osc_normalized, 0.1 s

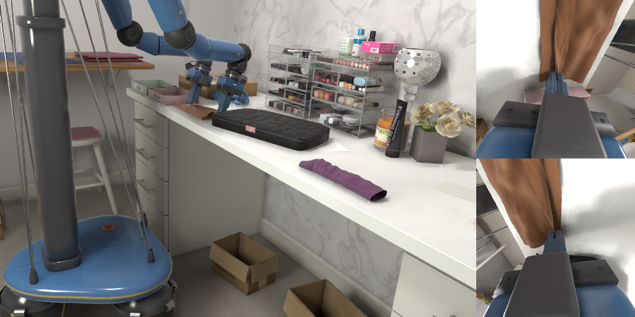R 473 -58 774, -33 -2 -94, 94 5 -34, 2. L 447 147 773, -34 -2 -94, -94 -5 35, 3. Base. Camera -310 -1421 1126, 51 80 -32, 85 -52 6

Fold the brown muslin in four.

[0.000, 0.000, 0.000, 0.000, 0.000, 0.000, 0.92, 0.000, 0.000, 0.000, 0.000, 0.000, 0.000, 0.92, 0.000, 0.000, 0.000]
